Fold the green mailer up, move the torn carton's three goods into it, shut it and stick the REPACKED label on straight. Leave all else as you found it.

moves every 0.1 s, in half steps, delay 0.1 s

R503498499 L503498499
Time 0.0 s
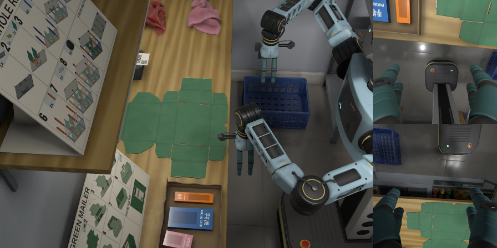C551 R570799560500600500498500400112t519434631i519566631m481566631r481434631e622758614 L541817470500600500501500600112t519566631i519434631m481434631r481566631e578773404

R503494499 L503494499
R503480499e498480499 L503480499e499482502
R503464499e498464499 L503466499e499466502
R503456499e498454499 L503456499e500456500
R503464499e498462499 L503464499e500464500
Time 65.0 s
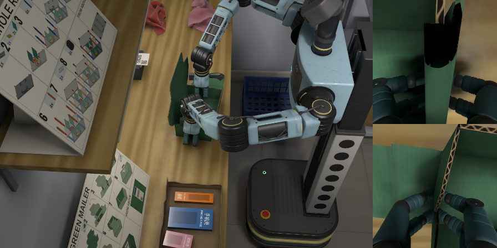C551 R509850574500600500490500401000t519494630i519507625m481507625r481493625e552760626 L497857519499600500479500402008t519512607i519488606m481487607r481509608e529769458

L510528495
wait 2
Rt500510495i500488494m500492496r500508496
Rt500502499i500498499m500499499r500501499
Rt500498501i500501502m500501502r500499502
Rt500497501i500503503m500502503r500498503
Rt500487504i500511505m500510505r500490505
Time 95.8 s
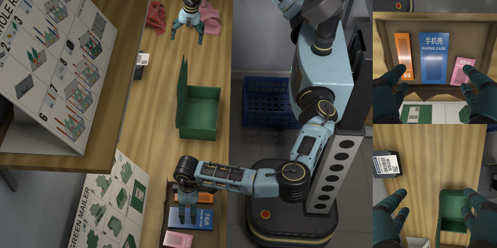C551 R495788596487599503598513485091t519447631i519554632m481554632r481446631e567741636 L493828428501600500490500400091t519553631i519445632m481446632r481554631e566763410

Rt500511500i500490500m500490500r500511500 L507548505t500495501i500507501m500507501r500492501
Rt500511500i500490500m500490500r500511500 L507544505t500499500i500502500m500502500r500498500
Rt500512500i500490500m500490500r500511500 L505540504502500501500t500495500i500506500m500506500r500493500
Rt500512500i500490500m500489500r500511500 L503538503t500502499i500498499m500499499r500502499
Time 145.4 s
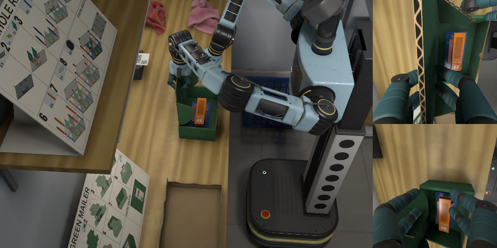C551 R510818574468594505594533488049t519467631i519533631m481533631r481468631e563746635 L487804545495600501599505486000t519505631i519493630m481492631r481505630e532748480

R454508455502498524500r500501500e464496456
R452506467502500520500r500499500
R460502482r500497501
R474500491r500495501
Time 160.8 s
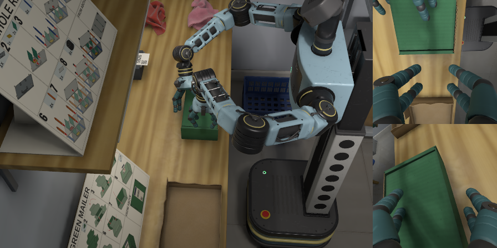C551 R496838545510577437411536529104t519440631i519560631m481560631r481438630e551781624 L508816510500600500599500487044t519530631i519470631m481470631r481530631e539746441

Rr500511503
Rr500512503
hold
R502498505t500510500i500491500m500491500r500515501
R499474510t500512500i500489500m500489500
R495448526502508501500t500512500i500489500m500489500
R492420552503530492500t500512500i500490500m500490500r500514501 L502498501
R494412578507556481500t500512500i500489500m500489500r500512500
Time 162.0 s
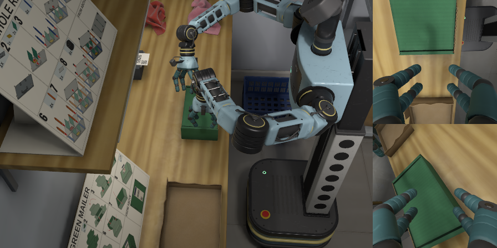C551 R494824558498579439428542556061t519463631i519540632m481541632r481460631e559771636 L508816510500600500599500487044t519530631i519470631m481470631r481530631e539746441

R496458621508612458500t500505499i500495499m500495499r500506499
R490462619505614461500t500501500i500498500m500498500r500501500
R482474614500614470500m500499500
R468488605491616482500i500501500
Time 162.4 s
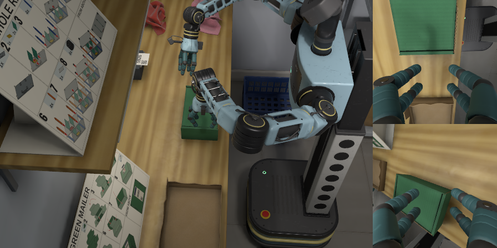C551 R492816580481585451491549587052t519467631i519534631m481535631r481466631e570764645 L508816510500600500599500487044t519530631i519470631m481470631r481530631e539747441

R455508594481616500500t500499500
R441524583474614514500e541506523
R435534577471614524500e530510517
R432538574471612530500e509512505
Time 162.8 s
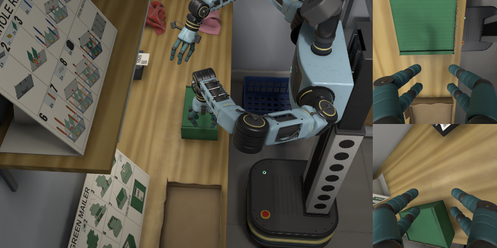C551 R485816597457583464546554570054t519465631i519535631m481535631r481465631e577763650 L508816510500600500599500487044t519530631i519470631m481470631r481530631e539746441

R430538567470612532500
R428542562472606533500
R427548553472596531500
R430556543479578524500
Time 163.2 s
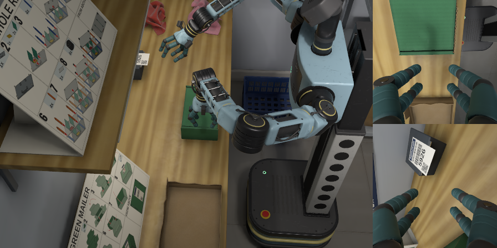C551 R474822608433572484566569530054t519465631i519535631m481535631r481465631e578766650 L509816510500600500599500487044t519530631i519470631m481470631r481530631e539747441

R441560528488550517500
R457552515494526511500
R475536504
hold
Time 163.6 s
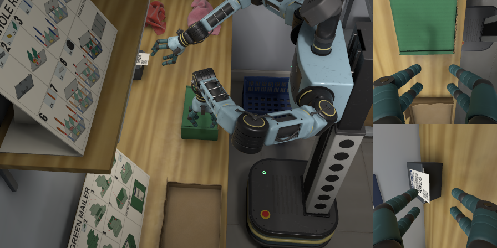C551 R463830616423563506563578496054t519465631i519535631m481535631r481465631e571773646 L508816510500600500599500487044t519530631i519470631m481470631r481530631e539747441

hold
hold
hold
hold
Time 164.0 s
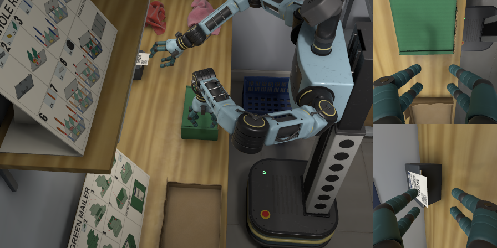C551 R461834616422561508561579494054t519465631i519535631m481535631r481465631e569774645 L508816510500600500599500487044t519530631i519470631m481470631r481530631e539747441

hold
hold
L503500497
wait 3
R489500501t500504500i500496500m500496500r500504500
R478502501t500505500i500495500m500495500r500505500
R468504502t500505500i500495500m500495500r500505500
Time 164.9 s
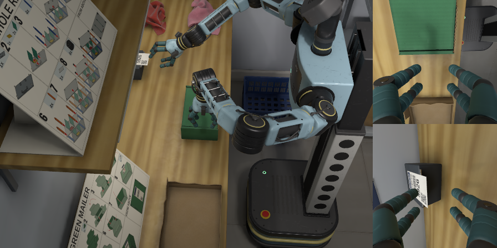C551 R461834616422562508561579494054t519465631i519535631m481535631r481465631e569774644 L509816510500600500599500487044t519530631i519470631m481470631r481530631e539747441

R465504503t500505500i500495500m500495500r500505500
R463504502500502500500t500505500i500495500m500495500r500505500e466498471
R463504504t500505500i500495500m500494500r500506500
R463504504t500505500i500495500m500494500r500506500
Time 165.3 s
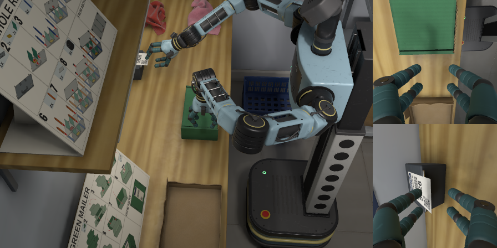C551 R455835617422562508561579494041t519472631i519529631m481529631r481471631e565775641 L508816510500600500599500487044t519530631i519470631m481470631r481530631e539747441

R468504502t500505500i500495500m500494500r500506500
R478502501t500505500i500494500m500494500r500506500
Rt500505500i500495500m500494500r500506500
Rt500505500i500495500m500494500r500506500
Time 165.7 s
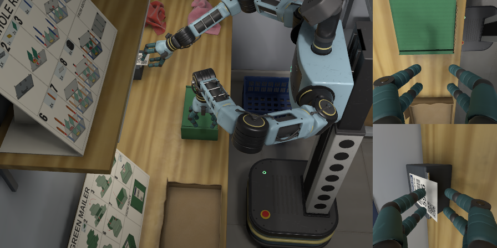C551 R449836617422562508562579494029t519478631i519523631m481522631r481478631e560775637 L509817510500600500599500487044t519530631i519470631m481470631r481530631e539746441

Rt500505500i500495500m500494500r500506500
Rt500505500i500495500m500494500r500506500
Rt500505500i500495500m500494500r500506500
Rt500505500i500495500m500494500r500506500
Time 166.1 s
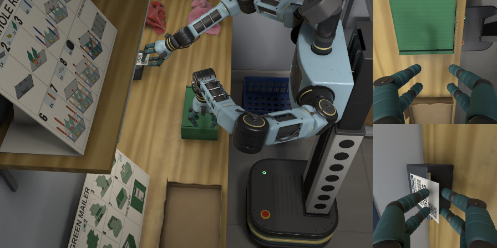C551 R449836617422562508561579494017t519484631i519517631m481515631r481485631e560775637 L509816510500600500599500487044t519530631i519470631m481470631r481530631e539746441

Rt500505500i500495500m500494500r500506500
Rt500505500i500495500m500494500r500506500
Rt500505500i500495500m500494500r500501499
Rt500499500i500495500m500499499
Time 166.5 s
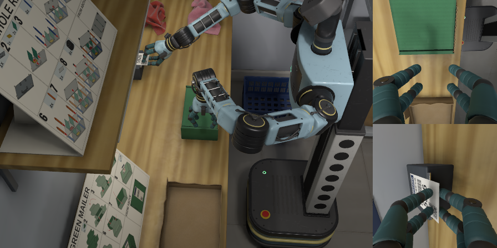C551 R449836617422562508561579494007t519489631i519513631m481510632r481489632e560775637 L509816510500600500599500487044t519530631i519470631m481470631r481530631e539746441

Ri500494500m500499499
Rt500504499i500497499m500495498r500505499
Rt500509497i500494497m500489496r500511496
Rt500512495i500490494m500485493r500516493 L503498499
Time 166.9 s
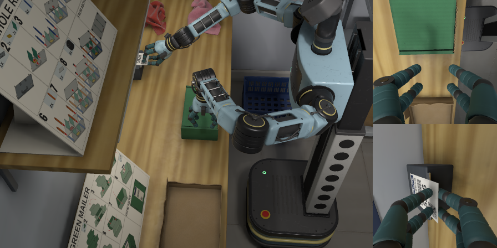C551 R449836617422562508561579494002t519489631i519508632m481508631r481489631e560775637 L509817510500600500599500487044t519530631i519470631m481470631r481530631e539746441

Rt500512494i500488493m500484492r500516492
Rt500511495m500485493r500515493
R503502499
R503498499 L497500501t500494500i500505500m500506500r500494500
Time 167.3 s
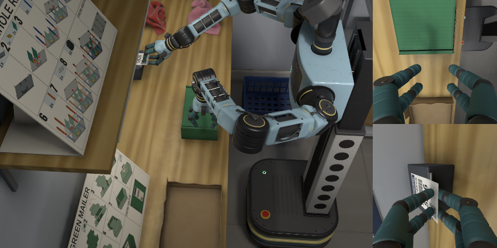C551 R449835617421561508561579494000t519492631i519506630m481506631r481492631e560775637 L509816510500600500599500487044t519530631i519470631m481470631r481530631e539746441

R503484499 L481500517500498500500t500488500i500512500m500512500r500488500
R503462499 L463500534500496500500t500487500m500512500
R503438499 L451498544500494500500t500494500i500510500m500505500r500494500
R506416500 L452498547t500496500i500504500m500505500r500496500
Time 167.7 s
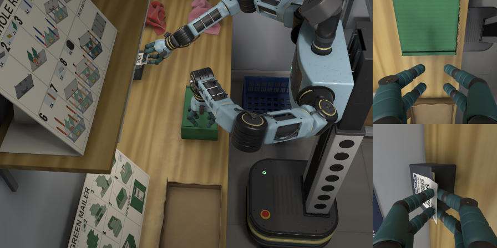C551 R448833617422561508561579494000t519493630i519506630m481505631r481493630e560774637 L506817512500600500599500488026t519520631i519478631m481479631r481521631e538746443

R515386499 L467496533t500498499i500501500m500503499r500499500
R529372495e528446524 L483498518t500494498i500505498m500508498r500493498
R567396485e551454541 Lt500498499i500502499m500503499r500498499
R609432479e573470553 Lt500496499i500507498m500507498r500493498
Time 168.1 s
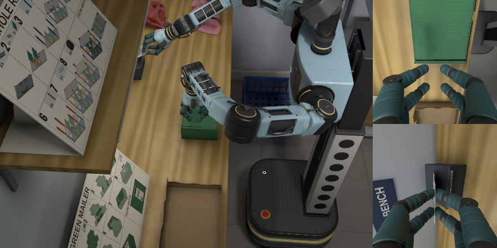C551 R449821618422562508561579493000t519494630i519506630m481504631r481493630e563768640 L500816518501600500599499489018t519516631i519482631m481483631r481518631e534747451

R640464474e592486559 Lt500502501i500498501m500498501r500502501
R655480473 Lt500499500i500503500m500503500r500497500
R660486471 Lt500503501i500498502m500496502r500502502
R660488466 Lm500497501
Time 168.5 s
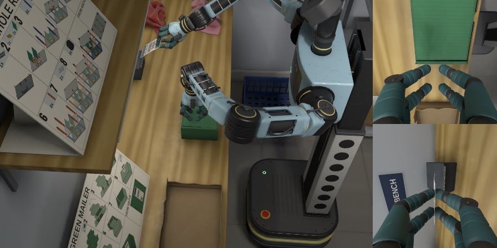C551 R469809614421561509561579494000t519494630i519506630m481504631r481493630e577764649 L499816518500600500599500489013t519514630i519485630m481487630r481515630e534748451

R651488449 Li500498501r500502501
R637490427
R606494395e494492498
R573496369 L501500498e501494504
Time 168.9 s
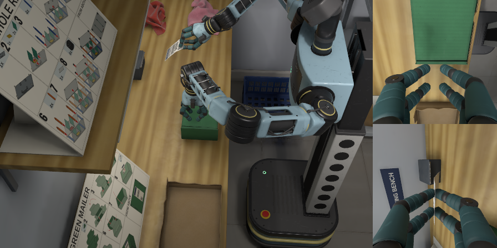C551 R493807608421561508561579494000t519494630i519506629m481504631r481493630e591766655 L499816518500600500599500489015t519516631i519484631m481484631r481516631e534748451

R548498349
R536500341
R535502338
R535504338
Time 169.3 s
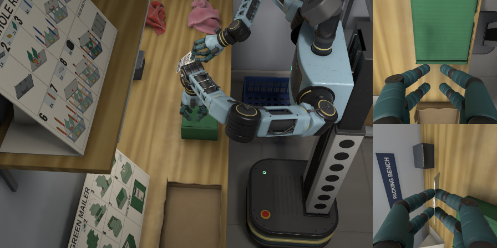C551 R502807589422561509561579494000t519494630i519506629m481504631r481493630e578763650 L499816518500600500599500489016t519516631i519484631m481484631r481516631e535747451

R537512344
R538522354e383508373
R534528378e410510386
R529528404
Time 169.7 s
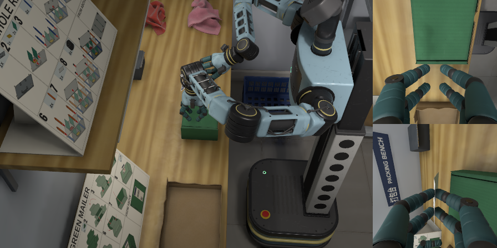C551 R508809562422562509561579494000t519494630i519506629m481504631r481493630e556763632 L499816518500600500599500489016t519516631i519484631m481484631r481516631e535747451

R520518441
R513510469
hold
hold
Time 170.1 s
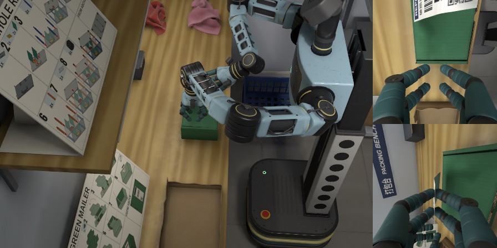C551 R511812550422561509561579494000t519494630i519506629m481504631r481493630e547764619 L499816518500600500599500489016t519516631i519484631m481484631r481516631e535747451

hold
hold
R502512501
R502524501
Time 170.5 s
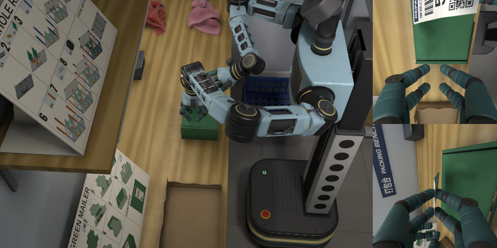C551 R511812549422562508561579494000t519494630i519506629m481504631r481493630e547764619 L499816518500600500599500489016t519516631i519484631m481484631r481516631e535747451

R506534502
R508536501
R515536499
R520534498501500503500e494506487 L503500503
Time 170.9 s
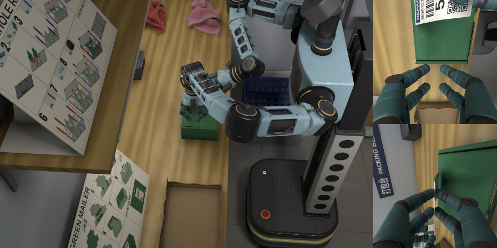C551 R512817549422562508561579494000t519494630i519506629m481504631r481493630e547767619 L499816518500600500599500489016t519516631i519484631m481484631r481516631e535747451

R524534498500500506500e490490480 L501502522
R524534498501500509500e487480470 L500504542
R524534498501500509500e486478461 L497508563
R522536497501500511500e484480461 L497510575
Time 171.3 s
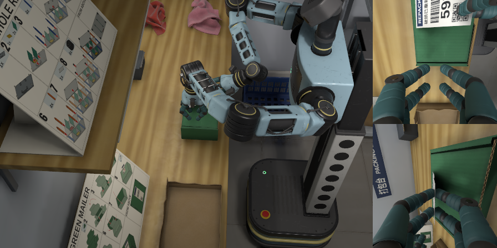C551 R515822549420559508559581494000t519494630i519506629m481504631r481493630e546767616 L499817520500600500599500489016t519516631i519484631m481484631r481516631e534747454

R522534499501500511500e485482457 L500510580
R520534498501500509500i500490496e487484453 L501512583
R513524498502500507500e490490467 L505514582
Re495494479 L508516581
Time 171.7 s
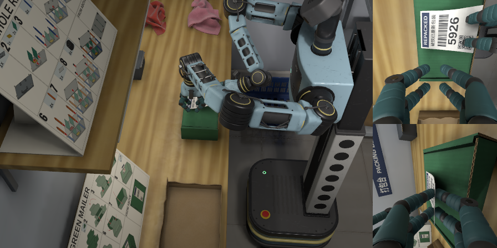C551 R518828549417554509554584494000t519494630i519506630m481504631r481493630e543764609 L498819533500600500599499490016t519516631i519484631m481484631r481516631e531749465

L509522579
L511530573
L508546556
L507560536
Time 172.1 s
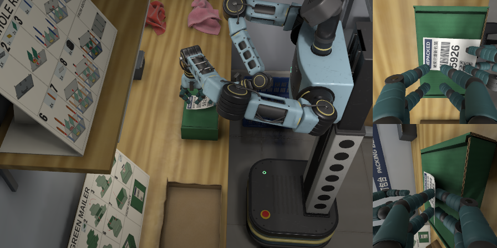C551 R518830549416553509553585495000t519494630i519506630m481504631r481493630e543763606 L499822545500600500599499490016t519516631i519484631m481484631r481516631e530752477

L504568518
L504564508
L502544501
hold
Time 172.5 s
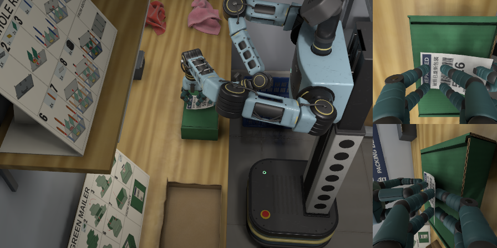C551 R518830549416553509553585495000t519494630i519506630m481504631r481493630e543763606 L499832550500600500599500490016t519516631i519484631m481484631r481516631e530758482

hold
L503514499
Lr500502501
Lt500501501
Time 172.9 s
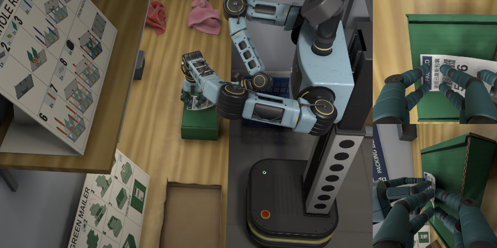C551 R518830549416553509553585495000t519494630i519506630m481504631r481493630e543763606 L499833550500600500599500490015t519515631i519484631m481484631r481515630e530759482

Li500499501
Lr500503501
Rt500506497i500493497m500490495r500511495 Lt500502501m500499501
Rt500502499i500498499m500496498r500504498 Li500498501
Rt500499500i500501500m500501500r500499500 Lr500503502
Rt500497500i500503500m500503500r500497500 Lr500504502
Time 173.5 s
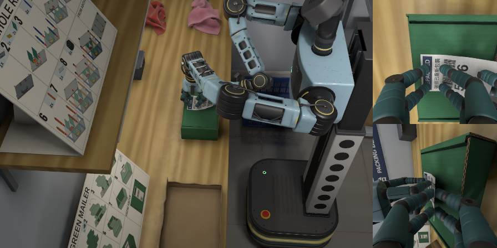C551 R518830549416553509553585495000t519493630i519506630m481505631r481493631e543763606 L499833550500600500599500490014t519515631i519485631m481485631r481515630e530759482

Rt500495500i500505500m500505500r500495500 Lt500503501m500498501
Rt500489500i500511500m500513499r500491500
Rt500492501i500510501m500513499
Rm500512499 Li500497501
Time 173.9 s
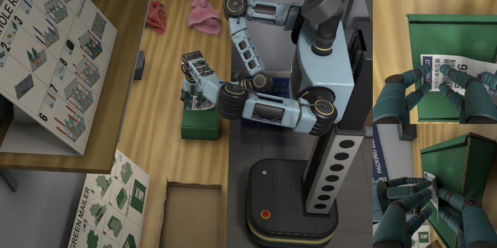C551 R518830549416553509553585495012t519485630i519514630m481515632r481486631e543763606 L499833550499600500599501490014t519515631i519485631m481485631r481515631e530759482

Rm500507498 Lt500503501
Rt500499500 Lr500505502
Rm500501499r500499500 Li500496502m500497502
hold
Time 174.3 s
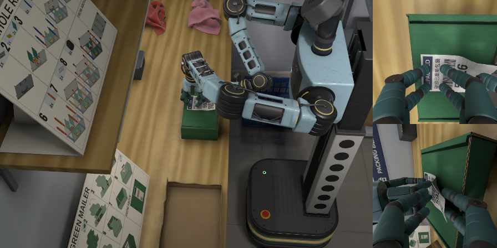C551 R518830549416553509552585495020t519483631i519519631m481523631r481483631e543763606 L499833550499600500599501490014t519516631i519485631m481485631r481515631e530759482

R506498500m500498500
R513498498e499494497 Lm500496502
R520498498m500497500e499486489 Li500495502e498502506
R524496498499500497500i500499500m500497500e498480482
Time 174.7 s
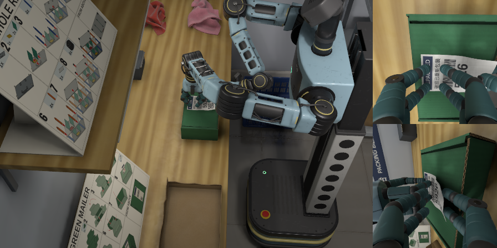C551 R519830549416553509552585494021t519482631i519519631m481522631r481482631e542763606 L499833550499600500599501490014t519516631i519485631m481485631r481515631e530759482

R528494497m500497500e498480482 Lt500503501m500495502
R526496498e498490487 Li500494502r500505501
R524498498501500498500e498496489
R524498498e498508495 Lt500501501
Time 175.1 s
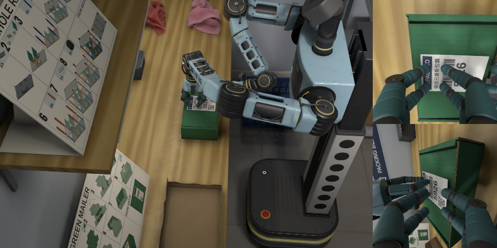C551 R523829548416553509553585494020t519482631i519518631m481519631r481482631e542760603 L499833550499600500599501490017t519517632i519485631m481485631r481516632e530758483

R524496498500500494500e500514506
R519488500499500478500 Lm500495502r500503501
R512476508495500458500 Lt500501500
R498468531494500439500 Lr500502500
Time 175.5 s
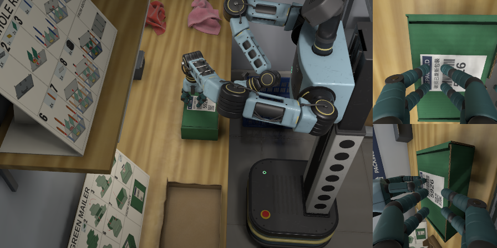C551 R527828548420559509558581494020t519482631i519518631m481518631r481482631e542762603 L500833550499600500599501490016t519517632i519484631m481484631r481518632e530758483

R486466559492500425500 L503510499t500500499i500494501r500501500
R474466586490500418500 L504496499
R468466605488500420500 L509480499r500499500
R464468617488500432500 L525472496500498500500t500499500r500498499
